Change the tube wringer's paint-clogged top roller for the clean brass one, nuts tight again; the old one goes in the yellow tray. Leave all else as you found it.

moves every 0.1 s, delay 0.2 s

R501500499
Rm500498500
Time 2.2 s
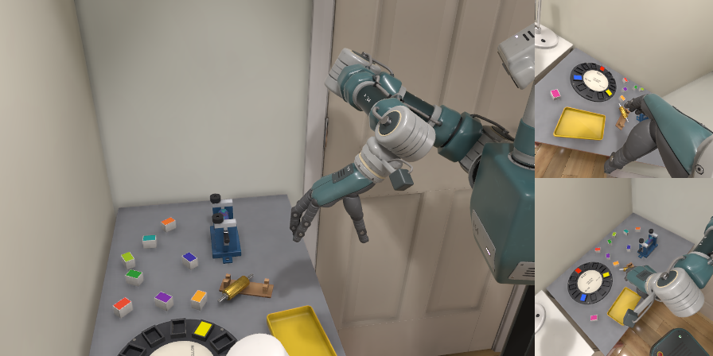C530 R532629416501600500400501506096t515488623i521606624m504606625r487607622l472604602e551582497

Ri498500500m500481499r500489501l500498501
Ri496500500m500456485r500458494l502476507
Ri495500500m502444462r502436467l506446496
Rm502457456r503448447l507438468
Ri498500500m502481468r502477454l504461454
Rr501496475l502488462
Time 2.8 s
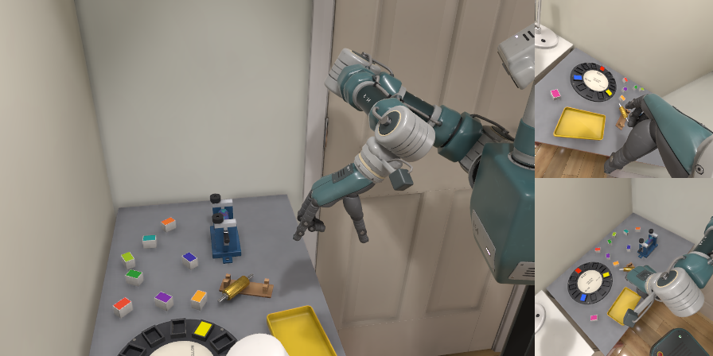C530 R532629416501600500400501506076t515488623i517605624m505553601r488551604l476565606e550582498

Rm500499494r500500493l500501483
Rm500500495r500500498
Rr500500498 B500504506
Rl501500499 B501513521
B502526539
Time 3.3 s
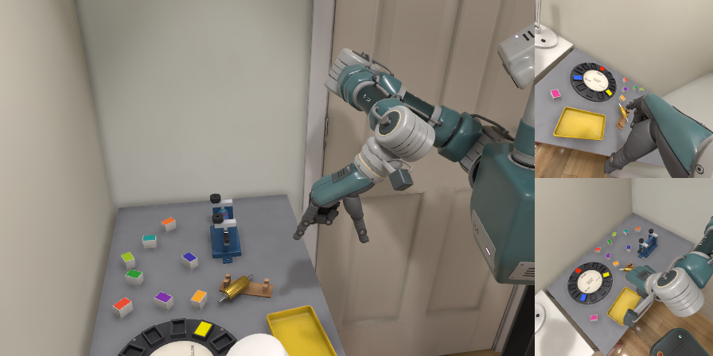C530 R532629416501600500400501506072t515488623i516605624m506544576r490540567l478539561e550582498

B502535553
B502538558
B502534553
B502525538
B501511517
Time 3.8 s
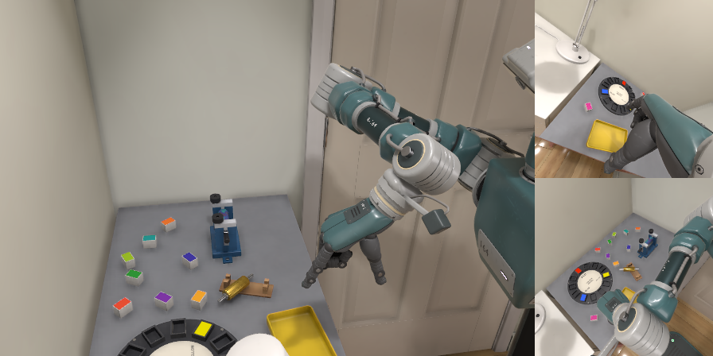C530 R535629383501600501400501490072t515488623i516605624m506544574r490540566l479539560e541582471

hold
hold
hold
hold
hold
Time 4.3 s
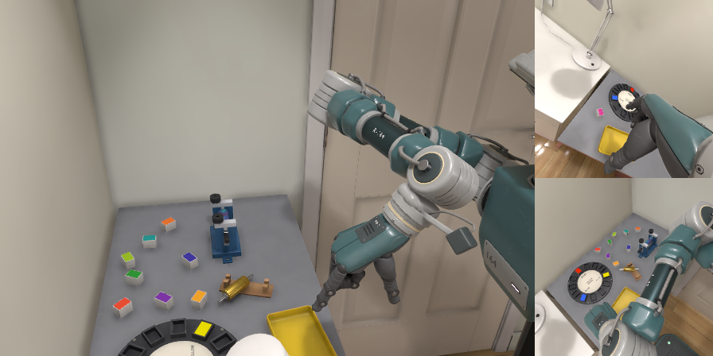C530 R537629376501600500401501486072t515488623i516605624m506544574r490540566l479539560e538582459

hold
hold
hold
hold
hold
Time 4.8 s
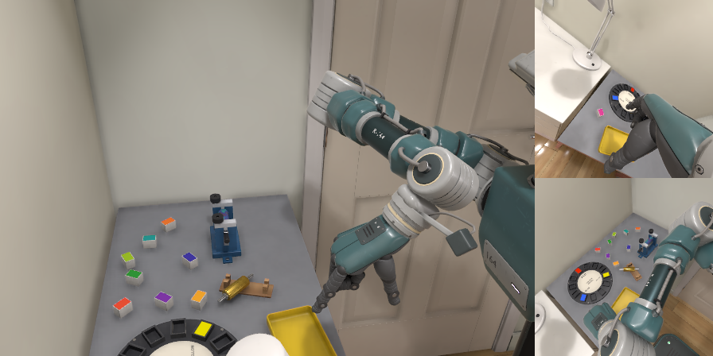C530 R537629376501600500401501486072t515488623i516605624m506544574r490540566l479539560e538582459

R496501507500502500500t500505501i499496501
R490502517500504500500t500510501i499490501
R483504530500508500500t500511501i500489501
R477506539500510500500t500513500i500487500
R473507544500511500500t500512500i500487500
R472507546501512501500t500513500i500487500e506510542
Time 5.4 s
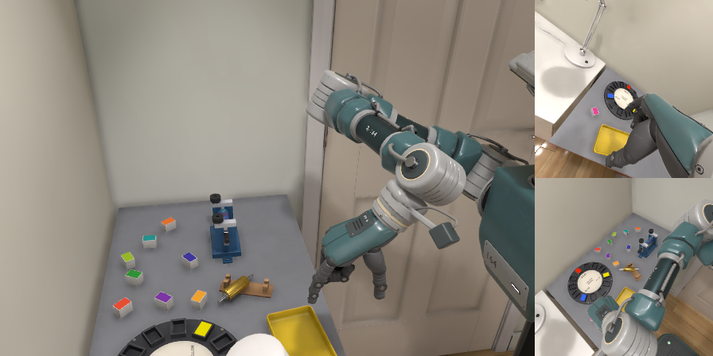C530 R533630382501600500400501491058t515497624i515596625m506544574r490540566l479539560e538584466

R473506547501512501500t500514500i500487500e509509540
R473506546500512500500t500512500i501490500m500500499r500500499l500500499e511510539
R472507546500512500500t499500500i500499500m501500500r500501500
R471507547501513500500t500501500i500499500
R472506547501513501500t501510498i501488498m500500499r500500499
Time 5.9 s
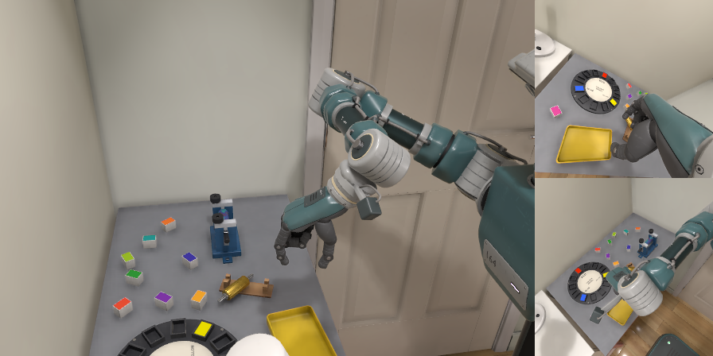C530 R518633406501600500401501512029t515516624i515577625m506544574r490540566l479539560e542590487

R473506546501512501500t502527494i503472493m500500497r500500497l500500497
R472507546500512500500t500501500i499500500m499500500r500499500l500500501e515510528
R472507547500512500500t499492502i498511502r500500501l500500501
R472506547500512501500m500500502
R473507546501512501500
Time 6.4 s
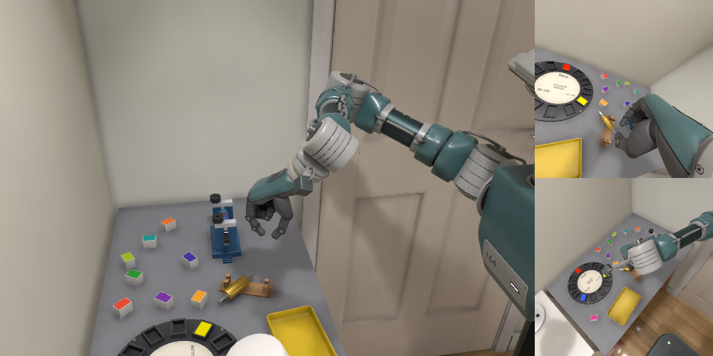C530 R504637429500600500405500532005t516531622i517559622m506544572r490540564l479539558e548596503

R472508546501512501500t500498500i500502500
R472509546501512500500e510509514
R473510545500512500500e509508512
R475512543500512501500e506507508
R479513536501510501500
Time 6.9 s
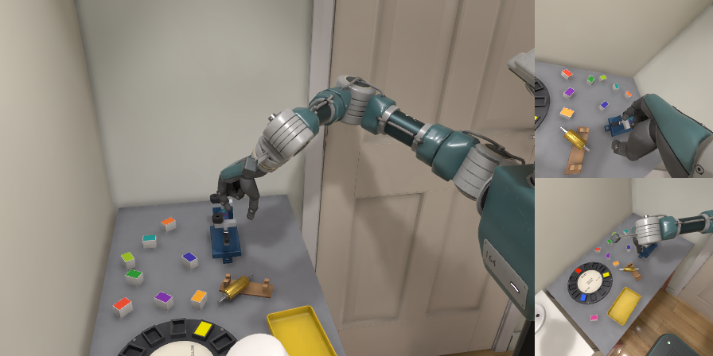C530 R489641454500600500414500552026t515518625i515575625m506544574r490540566l478539559e554602513

R484512527501507501500
R491507515500504501500
R496503507
hold
R501500500501500500500
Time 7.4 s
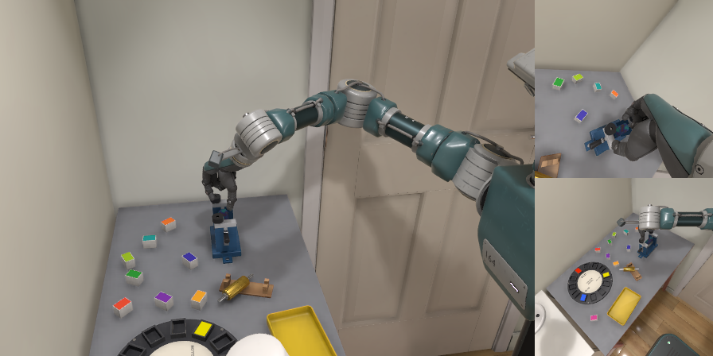C530 R477647473500600500424500565026t515518624i515576625m506544574r490540566l478539559e556605515

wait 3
R501499499
hold
R502498499
hold
hold
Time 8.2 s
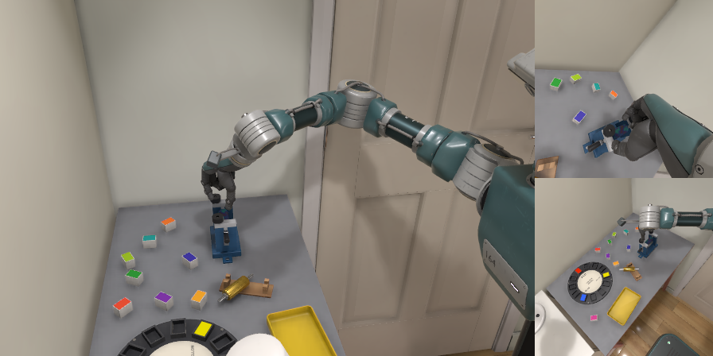C530 R477648474500600500425500566026t515518624i515576625m506544574r490540566l478539559e556605515

hold
R500505497
R499512496
R498518496
R498519497
R500517498
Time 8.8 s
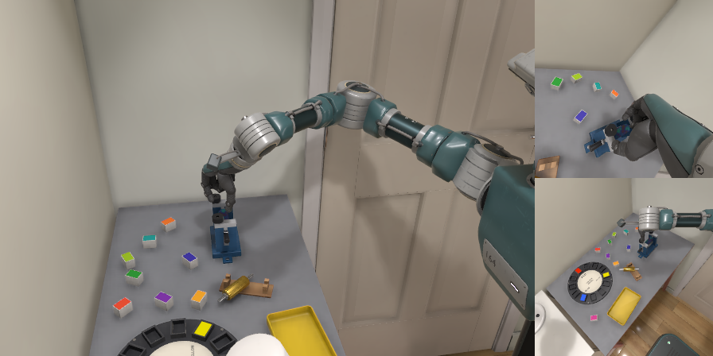C530 R477649473500600500425500566026t515518624i515576625m506544574r490540566l478539559e556606515

R501512499
R501506499
R501502499
hold
hold
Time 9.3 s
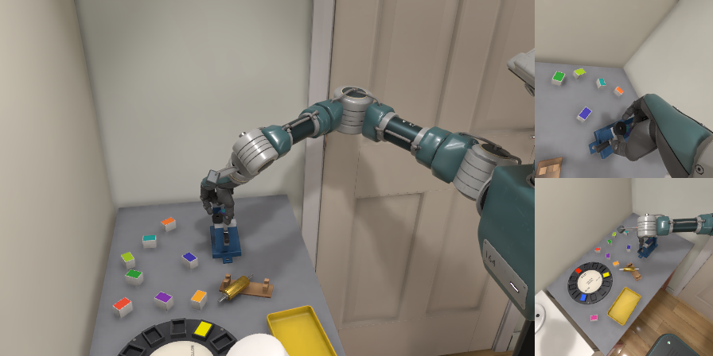C530 R476658473500600500425500566026t515518624i515576625m506544574r490540566l478539559e555609515

Rt500504500i500498500
Rt500509500i500492500
Rt500513500i500489500
Rt500512500i500489500
Rt500501500i500498500
Rt501502498i501495498m500500499r500500499l500500499
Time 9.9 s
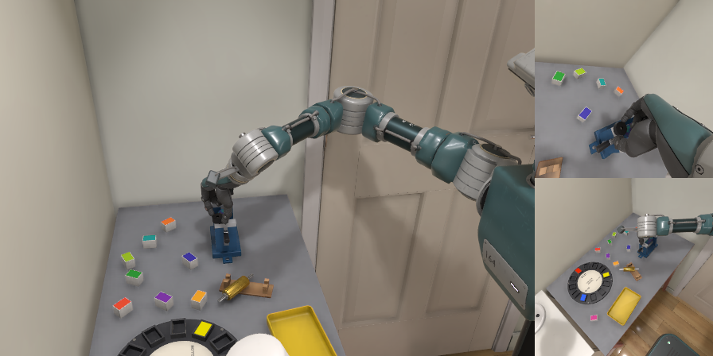C530 R476658473500600500425500566013t515528625i515569626m506544574r490540566l478539559e555609515

Rt501509496i502487496m500500497r500500497l501500497
Rt502516494i503481494
R502499499500498500500m500500497r500500497
R502499499500484500500t501515495i503481494m500500497r500500497l501500498e511498510
R501499499500469500500t501515496m500500497l500500498
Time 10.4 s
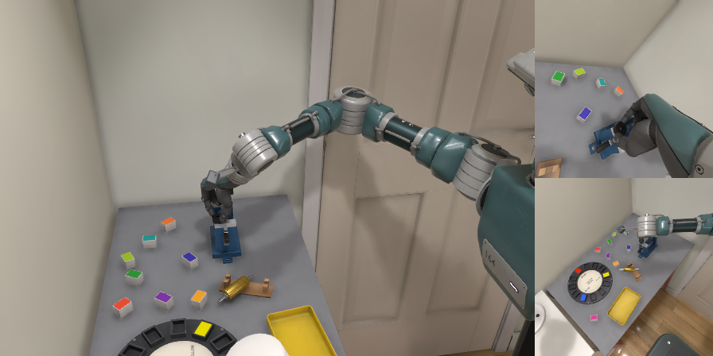C530 R476658473500600500425500566009t516531623i515567625m507544571r490540563l479539557e555609515

R502499499500460500500m500500497r500500497l500500498
R501499498500459500500m500500497r500500497l500500498
R501499498500459500500
R501499498499462501500t503515495m500500497r500501498l500501498
R501499498499475501500
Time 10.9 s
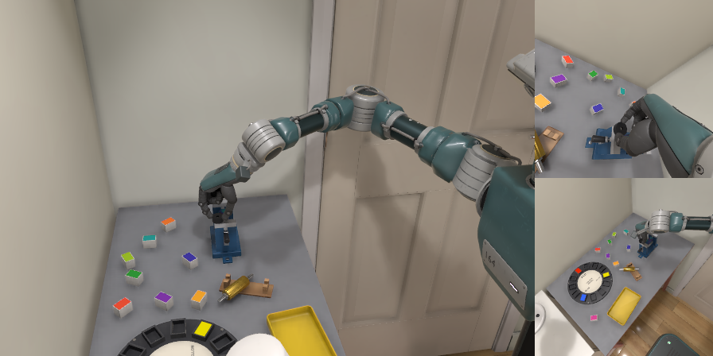C530 R476658473501600500402500521009t514531623i515567625m507544567r490540560l479539554e564610522

hold
Rt504513496i502485496m500501498r499501498l500501499
Rt504516495i502484495
Rt503513496i502487496r500501499
R501500498t501505499i501496499m500499501r500500501
R499500498t500499500i500501500r501499501l500499501
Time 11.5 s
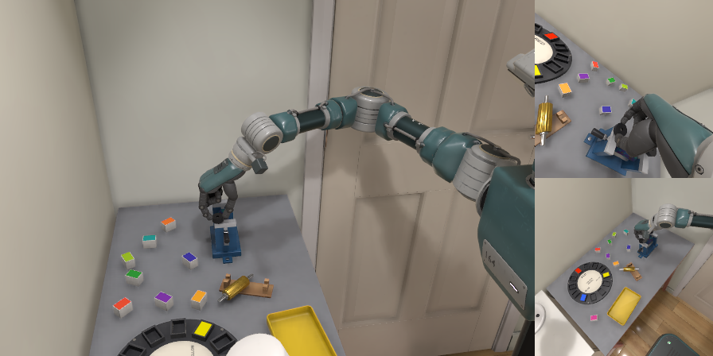C530 R475658473500600500401500484010t514530624i515566625m507544564r490541557l478541552e568613526

R496502499t500499500i500501500
R492504500501500500500t501499500i500502500e496497497
R490504504t501500499i500503500
R489503507t501498499i500506500m500500502r500500501l501500501
R486503509t501498499i500508500m500500506r500499503l501499504
R484503508t502500500r499501505
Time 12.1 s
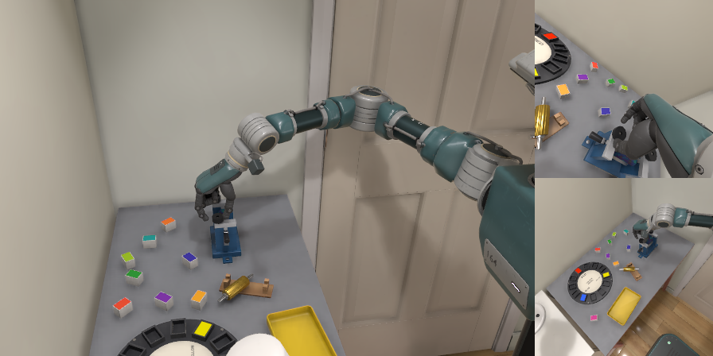C530 R473658473500600500401500483021t514520625i515568625m507544564r491540558l478540552e566611524

R484502501m500500506r499500504l500499502
R485501494t504505500m500500505l500500502
R490499486t504507500r500500502
R496499481t506507500r500500502
R505498480t508505501r500500502l500500502
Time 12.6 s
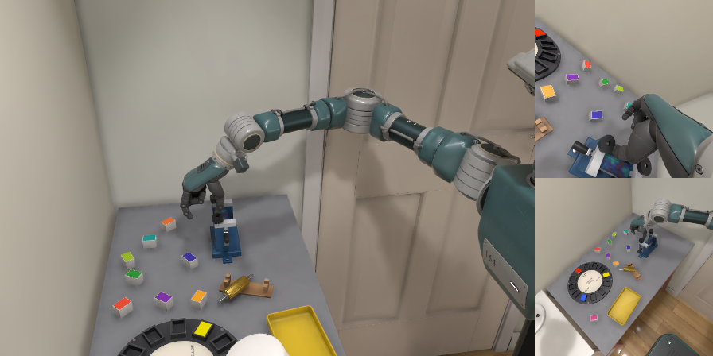C530 R465659476500600500401500484032t511513624i515576625m507543572r490540562l478539556e562612521

R513499484r500500502
R518500493t506497501r500500502
R518499502t500497500l501500501
R515499509t497497500
R510500513t496497500
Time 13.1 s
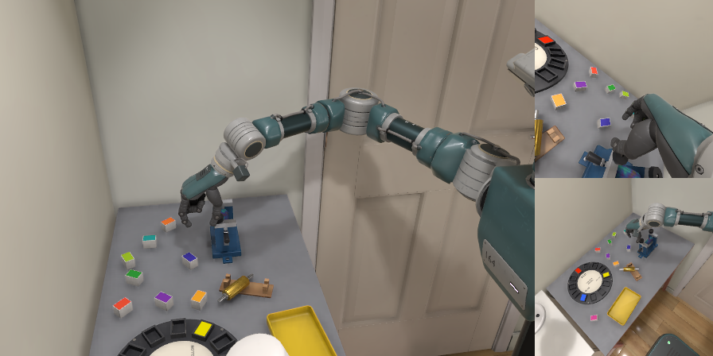C530 R467659468500600500401500484024t519521625i515576625m507543574r490540565l478539559e560612520

R503500515t494496500
R496500517t492497500
R489500513t491501499
R484500507t493504499e491497493
R484500497t496505499
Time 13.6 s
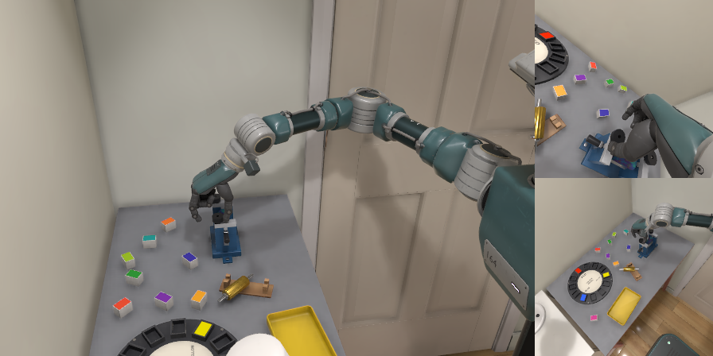C530 R471659473500600500401500484031t520514625i515576625m507543574r490540566l479539559e565612524

R486498490t499505500
R493498483t501505500
R500498481t504505500
R510499482t507502500
R517500487t508498501
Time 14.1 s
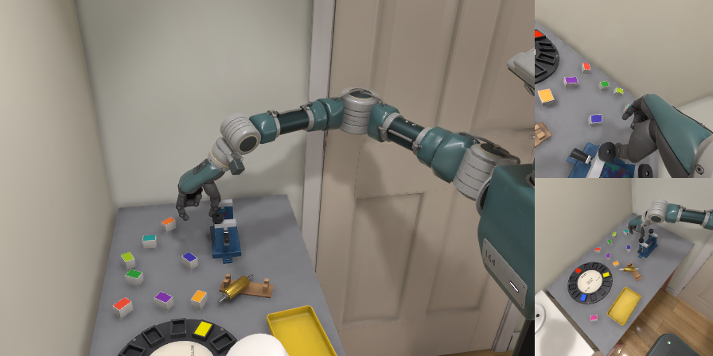C530 R464659473500600500401500484027t508518624i515576625m507543574r490540566l479539559e560611520

R520500496t507494501
R519500505t504493502
R513500512t501492501
R507500516t498493501
R500501516t496494500
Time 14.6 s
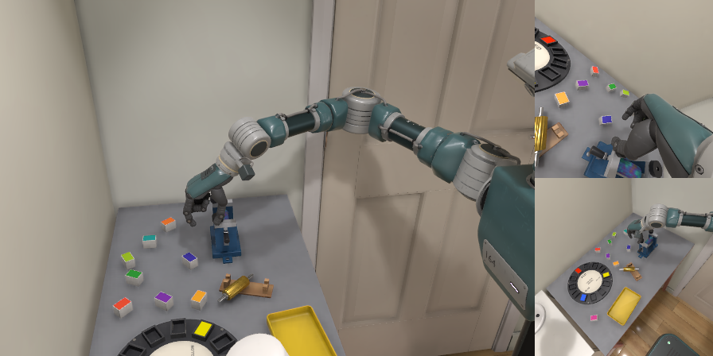C530 R470658468500600500401500484023t518522624i515576625m507543574r490540566l479539559e562612521

R493501515t493497500
R487501510t493502500
R484500503t493506500
R485500494t496508500e488496490
R488499486t499508500
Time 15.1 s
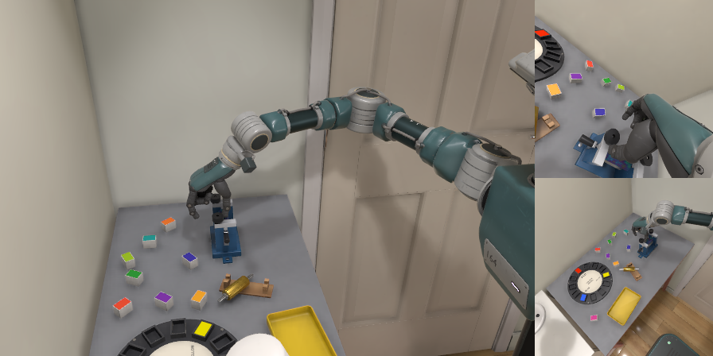C530 R470658475500600500401500484035t518510625i515576625m507543574r490540566l479539559e564612523

R497498482t502508500
R505498480t506507500
R514499484t508502500
R518500490t508497500
R519500501t506494500
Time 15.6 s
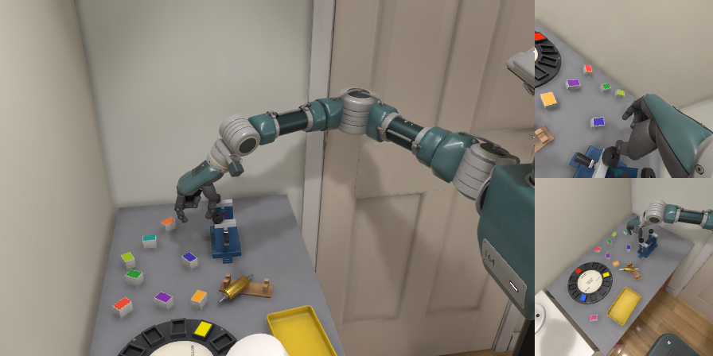C530 R464658471500600500401500484021t509523624i515576625m507543574r490540566l479539559e559611519

R517500508t503492501
R510499513t500494501
R504500515t497495501
R501500510t496498500
Rt495501500
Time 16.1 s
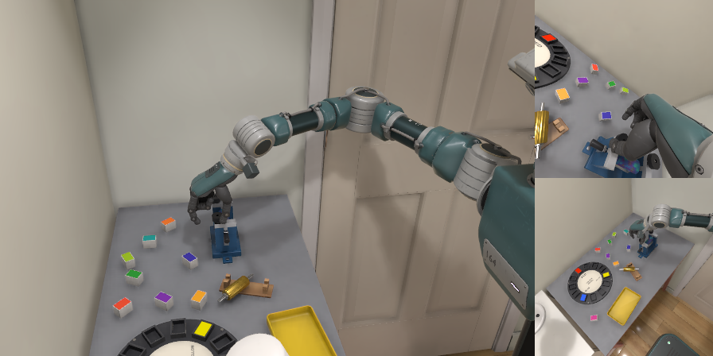C530 R471658470500600500401500484026t520519624i515576625m507543574r490540566l479539559e564612523

Rt496502499
Rt497503499
Rt498504499
R500499500t499505500
R497499503t500505500
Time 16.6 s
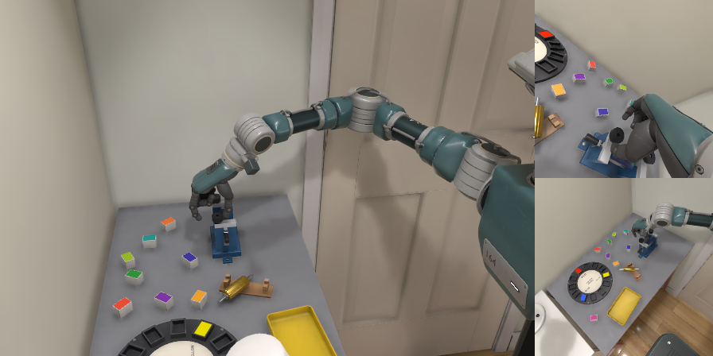C530 R471659474500600500401500484031t514514624i515576625m507543574r490540566l479539559e565612524

R492499506t501506500
R487499504t502506500
R484499499t503505500
R487499491t504504500
R491499484e489496490
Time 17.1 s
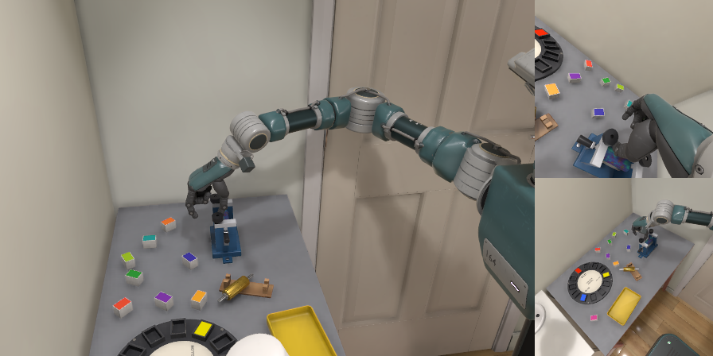C530 R468659476500600500401500484027t512517624i515576625m507543574r490540566l479539559e564612523

R499499482t504500500
R507499483t503497501
R515500489
R518500495t500496501
R517499503t499496500
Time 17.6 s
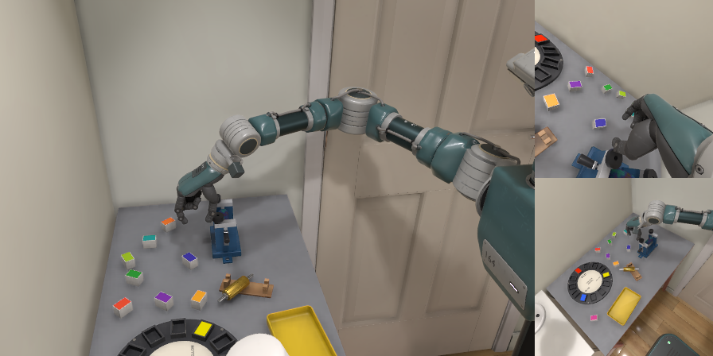C530 R464658469500600500401500484023t517522624i515576625m507543574r490540566l479539559e559611519

R514499509t498496500
R514500512t497497500
R515500511
R512499507t497500500
Rt499501500
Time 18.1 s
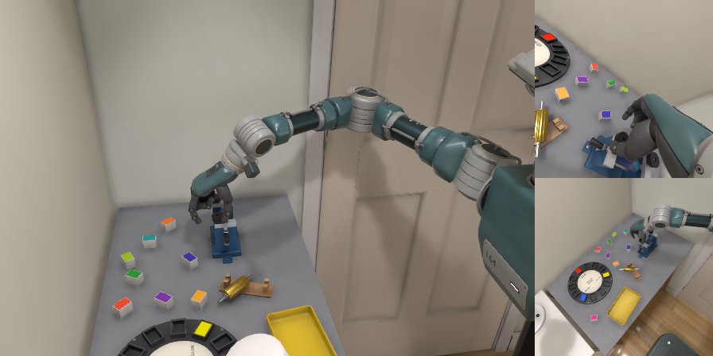C530 R472659471500600500401500484029t517516625i515576625m507543574r490540566l479539559e565612524

hold
hold
Rt500503500
Rt500508500i500494501
R501500499t500513500i500489501
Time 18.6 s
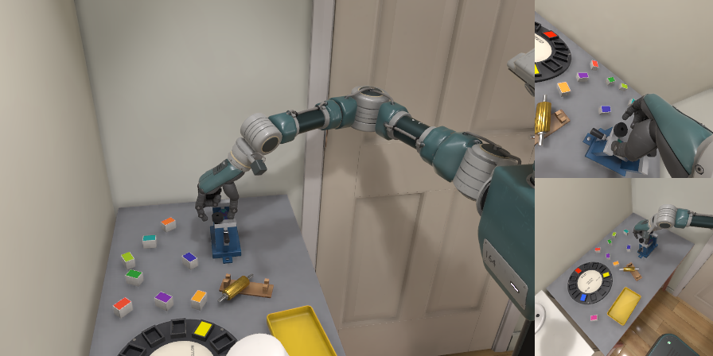C530 R475658473500600500401500484028t515517625i515576625m507543574r490540566l479539559e568612525

Rt500513499i500489500
Rt500512500i501487500
Rt500503499i500496499
Rt501507498i501493498m500500498r500500498l500500498
Rt502512495i502489495m500500497r500500497
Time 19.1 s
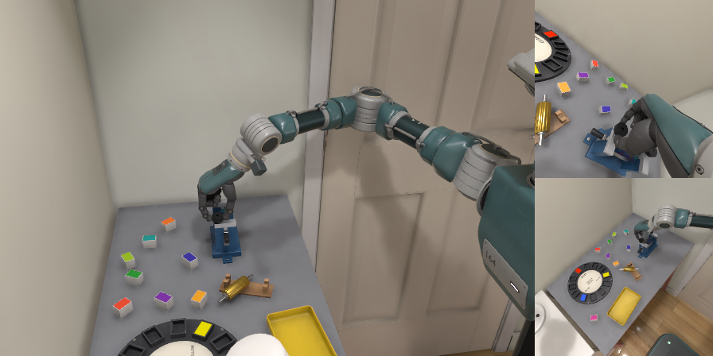C530 R475659473500600500401500484011t515528625i515565626m507543574r490540566l479539559e567612525

R501499499500499500500l501500497
R501499499500487500500t501515496i502488497m500500497r500500497
R501498499500472500500m500500497r500500497l501501497
R501493499500474500500i501488497m500500497
R501485499m500500497r500500497l500500498
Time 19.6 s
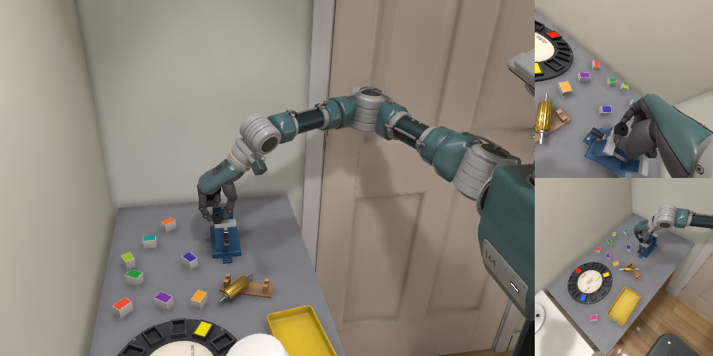C530 R475659473500600500403500478010t515528624i516564625m507544571r490540563l479539557e568612526

R505481499m500500497l500500498e504493502
R509481502m500500497r500501497l500500498
R519486506500503500500
R530491509500505500500i502487496m500500497r500501498l500501498
R541496513500507500500
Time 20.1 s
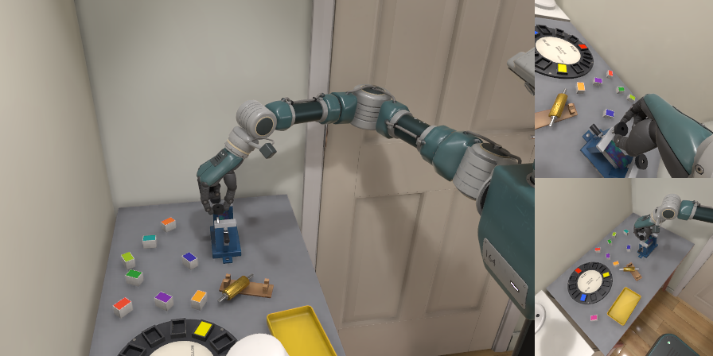C530 R476652474500600500410500456010t515529624i515564625m507544566r490540559l479540553e569611526

R548500515500508500500m500501498r499501498
R547513514499509500500
R541527512500509500500
R527542507500509499500
R513550503500508499500
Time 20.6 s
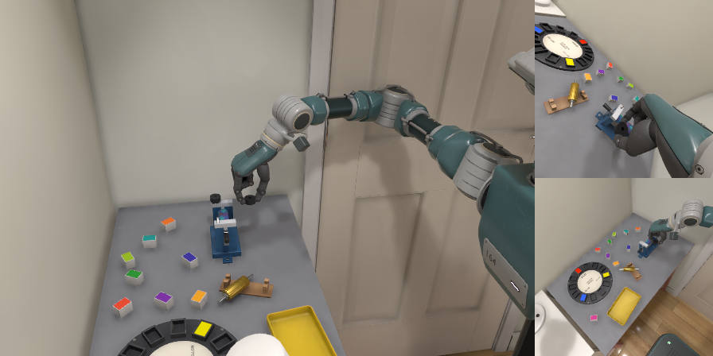C530 R496652481499600500405499468010t515529624i515564625m507544563r490542556l479541551e587615535

R504551500500508499500
R502546499500507500500
R502535499500505500500
R501524499
R501512499
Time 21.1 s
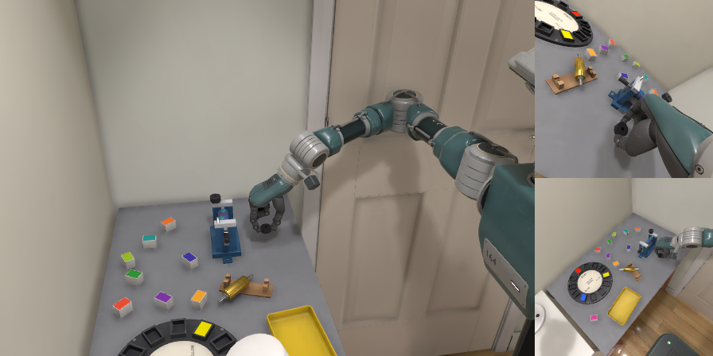C530 R503676483500600499402500482010t515529624i515564625m507545563r490542556l478541551e594619537

R501504499
hold
hold
R501500499
R501502499
